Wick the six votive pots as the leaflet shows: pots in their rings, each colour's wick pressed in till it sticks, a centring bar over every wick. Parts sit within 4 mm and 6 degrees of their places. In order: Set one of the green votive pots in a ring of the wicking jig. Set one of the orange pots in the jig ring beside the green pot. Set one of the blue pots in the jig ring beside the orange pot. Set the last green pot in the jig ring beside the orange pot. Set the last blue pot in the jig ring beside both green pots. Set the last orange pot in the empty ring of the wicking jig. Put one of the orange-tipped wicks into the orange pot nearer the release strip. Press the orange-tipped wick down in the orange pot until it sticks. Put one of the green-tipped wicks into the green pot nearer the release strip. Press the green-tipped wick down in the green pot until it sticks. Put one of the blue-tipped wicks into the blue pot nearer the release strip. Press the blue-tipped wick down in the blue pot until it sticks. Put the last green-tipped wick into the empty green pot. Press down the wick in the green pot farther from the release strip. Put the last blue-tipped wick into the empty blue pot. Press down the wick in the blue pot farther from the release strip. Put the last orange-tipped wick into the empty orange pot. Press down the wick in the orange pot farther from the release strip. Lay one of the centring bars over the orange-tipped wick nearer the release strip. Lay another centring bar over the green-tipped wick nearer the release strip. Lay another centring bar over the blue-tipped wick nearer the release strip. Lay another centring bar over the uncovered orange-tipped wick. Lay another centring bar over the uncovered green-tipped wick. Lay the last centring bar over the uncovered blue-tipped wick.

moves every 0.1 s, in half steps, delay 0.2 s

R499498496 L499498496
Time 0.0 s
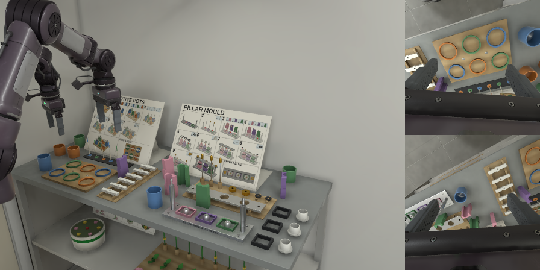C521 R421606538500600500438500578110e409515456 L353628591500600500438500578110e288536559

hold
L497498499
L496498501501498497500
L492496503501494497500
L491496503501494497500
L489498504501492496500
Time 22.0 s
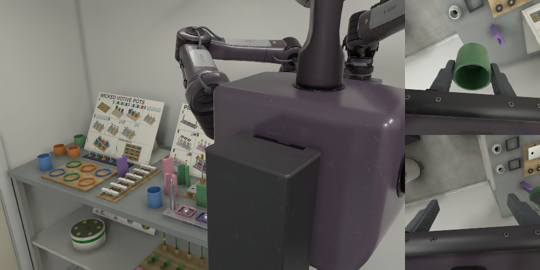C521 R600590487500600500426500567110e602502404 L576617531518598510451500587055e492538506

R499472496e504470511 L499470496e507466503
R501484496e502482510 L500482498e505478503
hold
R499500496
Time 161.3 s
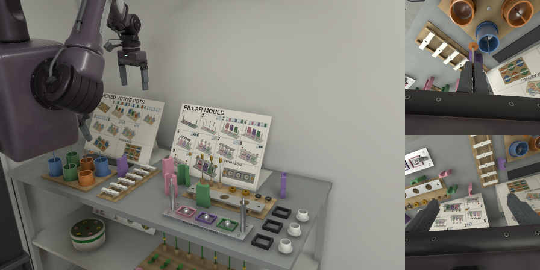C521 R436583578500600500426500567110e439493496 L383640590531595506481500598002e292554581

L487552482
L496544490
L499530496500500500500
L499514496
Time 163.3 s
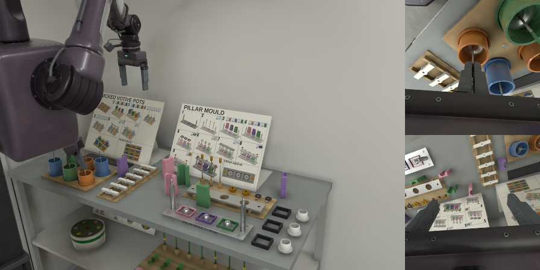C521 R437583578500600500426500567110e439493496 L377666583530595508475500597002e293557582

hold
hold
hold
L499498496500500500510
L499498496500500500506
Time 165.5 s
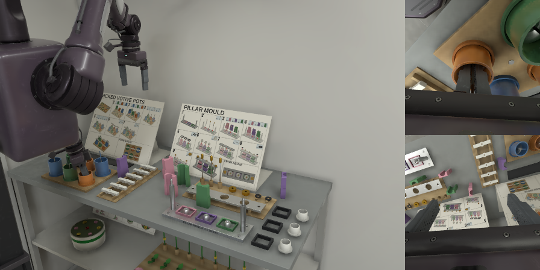C521 R437583578500600500426500567110e439493496 L379680583521598506475500597006e305565590

L500500498
L500500498
L500502498
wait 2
L500504498
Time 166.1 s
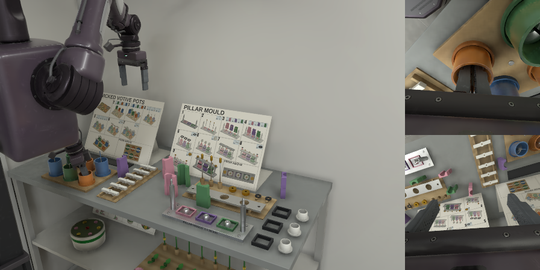C521 R436583578500600500426500567110e439493496 L379680583521598506475500597006e305565590

hold
hold
L500506498
hold
L498506498
L498508498
hold
hold
L498510498
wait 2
L498512498
hold
L496512501
L496514501
hold
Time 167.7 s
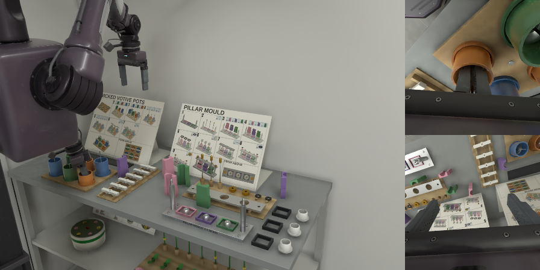C521 R436583578500600500426500567110e439493496 L379680583521598506475500597006e305565590

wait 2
L496516501
L498514500
L498512500
L500510498
L500506498
L502494498
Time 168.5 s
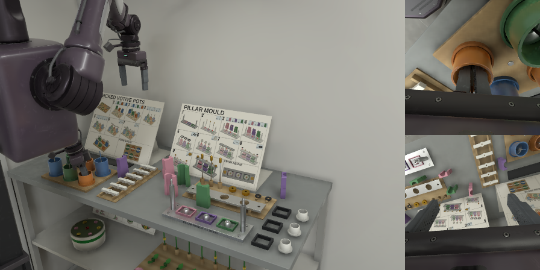C521 R436583578500600500426500567110e439493496 L378680583521598505475500597006e305565590

L502472498
L501448496
L501434496
L499434496
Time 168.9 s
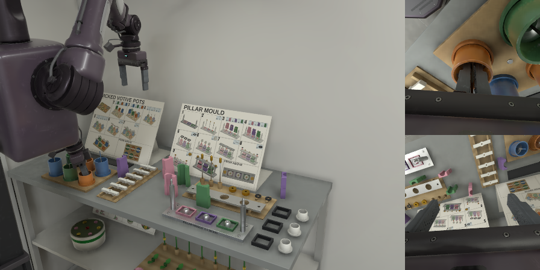C521 R437583578500600500426500567110e439493496 L379678583521598505475500597006e304564589

L500440498
L500452498
L502466498
L502478498
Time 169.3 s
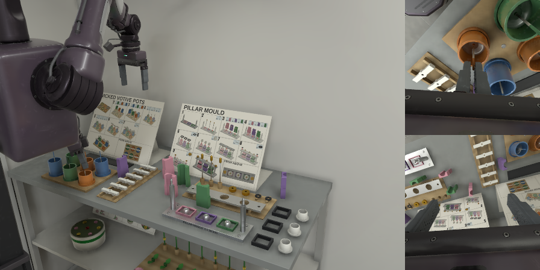C521 R436583578500600500426500567110e439493496 L379664583521598506475500597006e298559586

hold
hold
hold
hold
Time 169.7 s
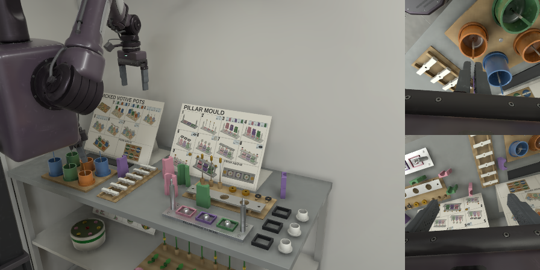C521 R437583578500600500426500567110e439493496 L379659583521598506475500597006e297558585

hold
hold
L502500498
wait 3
L508484501500504500525
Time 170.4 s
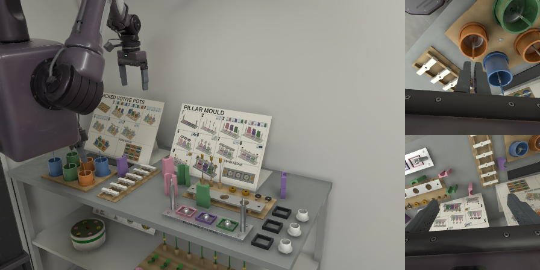C521 R437583578500600500426500567110e439493496 L379659583521598506475500597006e297558585

L524472508500508500500
L548478518500516498500e539496528
L568492529500526498500e559502538
L581498537502532500500
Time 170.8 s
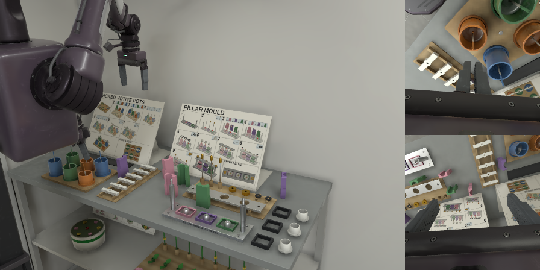C521 R436583578500600500426500567110e439493496 L383656585522598504479500598006e299558586

L587500536502534500500
L587498536500534498500
L585496536499534496500
L585496536502534498500e587500523
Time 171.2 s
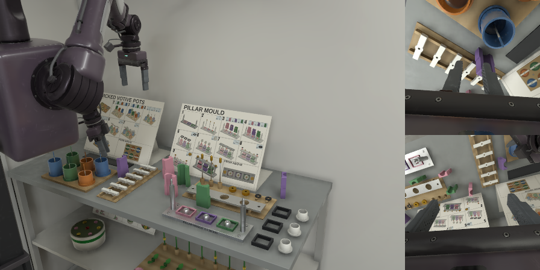C521 R437583578500600500426500567110e439493496 L401656593523597499504500600031e314559595

L585496536502534498500
L587498536500532498500
L583506534500532498500
L574522530500530498500
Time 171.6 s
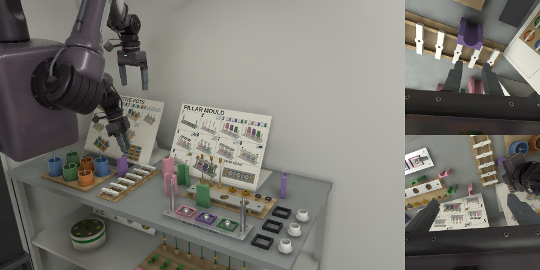C521 R436583578500600500426500567110e439493496 L419655602524597493530500595031e332560600

L561538526500524498500
L537548516502514498500
L517548507502506500500
L504540501
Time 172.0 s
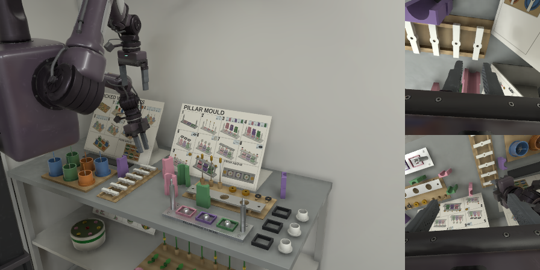C521 R437583578500600500426500567110e439493496 L435662609523597487549501587031e352563600

L502530498
L499516496
hold
hold
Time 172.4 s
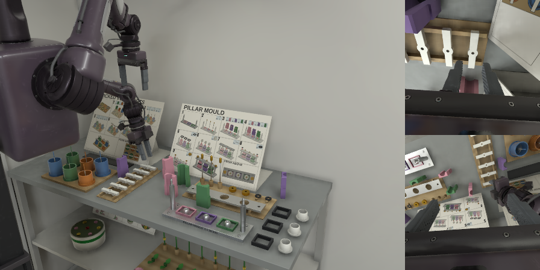C521 R436583578500600500426500567110e439493496 L436670610522597487550500587031e357568599

L500496498500502500500
hold
L500506498e510500496
L499520496e515508495
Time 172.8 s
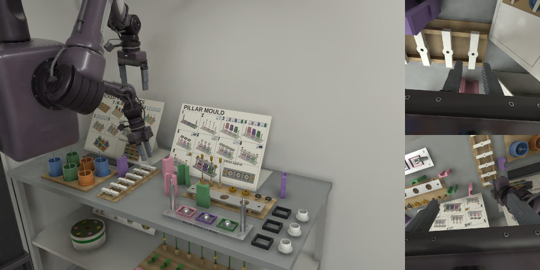C521 R437583578500600500426500567110e439493496 L436670610522597487551500586031e357568599

L499530496e519516493
L499536496
L502532498
L497524496
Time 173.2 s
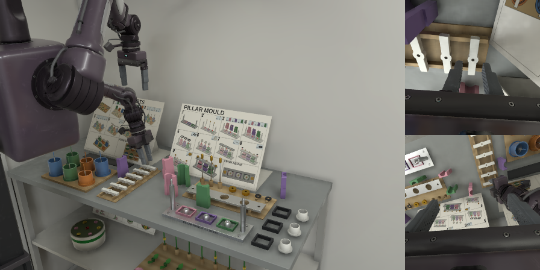C521 R437583578500600500426500567110e439493496 L436676610522597487551500586031e359569598

L499512496
hold
hold
hold
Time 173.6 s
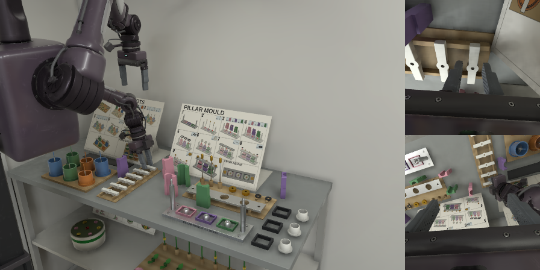C521 R437583578500600500426500567110e439493496 L436681610522597487551500586031e361572597

L500498498
L500498498500500500481
hold
hold
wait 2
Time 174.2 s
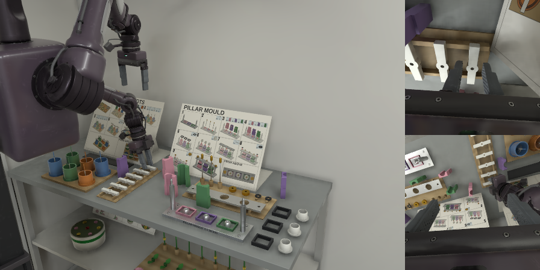C521 R437583578500600500426500567110e439493496 L436681610522597487551500586031e361573597

hold
L500494498
L500476498
L497454496
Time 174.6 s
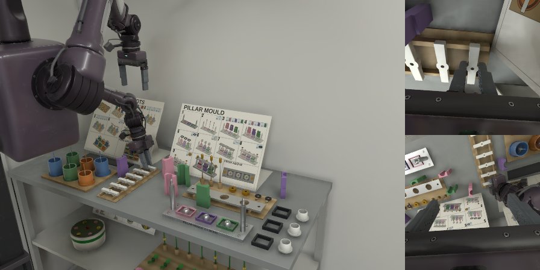C521 R436583578500600500426500567110e439493496 L436681610522597487551500586018e361573597

L487432496
L471420499
L445426501
L423442501500500500500e421464512
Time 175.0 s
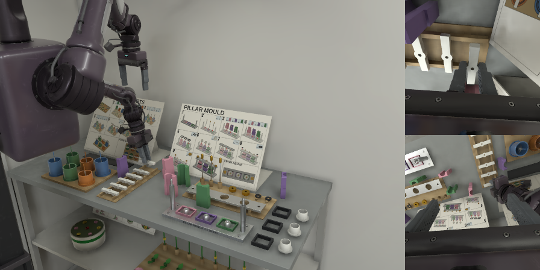C521 R437583578500600500426500567110e439493496 L435672610522597487551500586018e357568599

L407466504e411472503
L399484503e416484498
L397494504e413488489
L399496503e416492484
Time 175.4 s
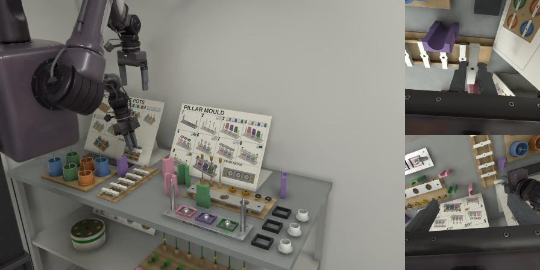C521 R436583578500600500426500567110e439493495 L420659611523597487550499586018e339560601

L399496503e419492479
L399496503e422488473
L403494505
L407496504
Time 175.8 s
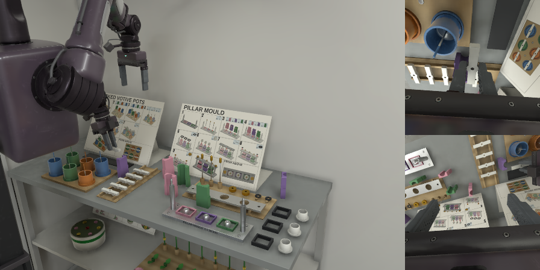C521 R436583578500600500426500567110e439493495 L397658612523597487550500586018e319558597

L419498502
L435496501
L453496500
L467498500
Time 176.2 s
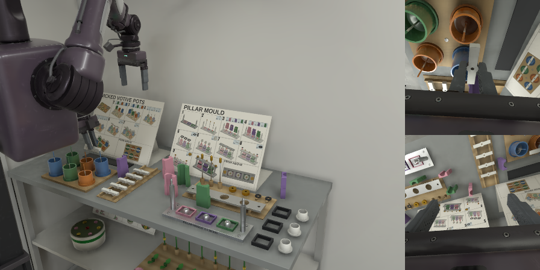C521 R436583578500600500426500567110e439493496 L377658614523597487551500586018e303556590

L484498499
hold
hold
hold
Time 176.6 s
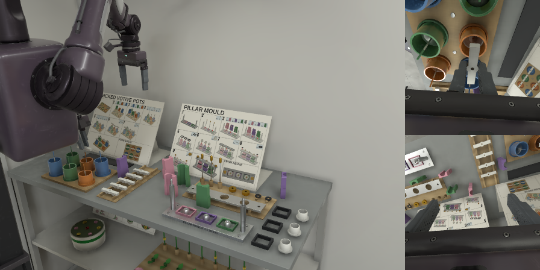C521 R436583578500600500426500567110e440493496 L369657614522597487551500586018e298555586

hold
hold
L500496498
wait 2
L499498496
hold
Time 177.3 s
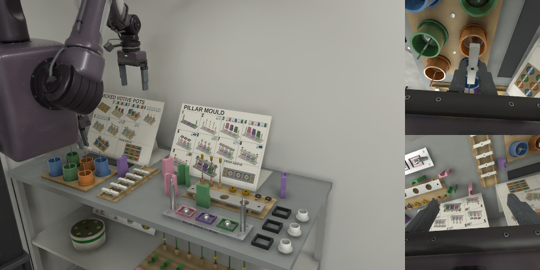C521 R437583578500600500426500567110e439493496 L369657614522597487551500586018e298555586

L499500496
L499504496
L499508496
L499510496
L500516498
L500524498
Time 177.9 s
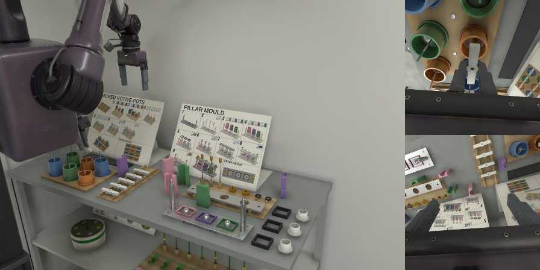C521 R436583578500600500426500567110e439493496 L369659614522597487551500586018e298555586

L499532496
L502536498
L500534498
L500526498
